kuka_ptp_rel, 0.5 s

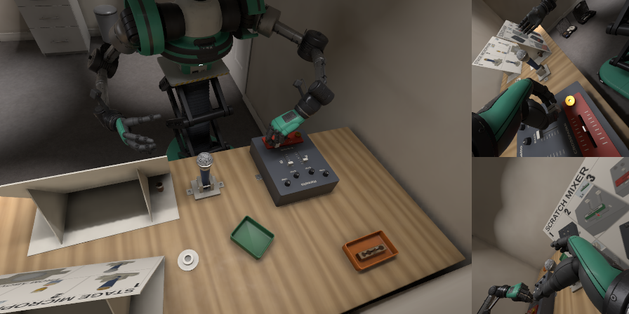R joints -37 26 32 127 142 -32 -3, 393 -299 213, 45 88 16, 89 -46 0, 96, tips 15 -12 123, 21 106 124, 4 106 125, -13 107 122, -28 104 102. L joints 84 38 -77 81 110 -72 -63, 532 83 127, 1 -1 -100, 16 99 0, 13, tips 16 -32 124, 23 -60 125, 6 -59 125, -10 -41 58, -21 -41 53. Torso joints 219. Base. Camera 978 -385 744, -54 37 -76, 48 87 8

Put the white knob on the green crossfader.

R: PTP_REL {A1 0.09, A2 0.11, A3 0.02, A4 -0.11, A5 0.05, A6 0.01, A7 0.08}
L: PTP_REL {A1 -2.15, A2 10.10, A3 1.85, A4 6.69, A5 2.17, A6 -2.35, A7 -4.18}
L: GRIP(0.0)
L: SET_ring({ring_x -0.9, ring_y -1.5, ring_z -2.0})
L: SET_little({little_x -0.6, little_y -0.8, little_z -2.3})
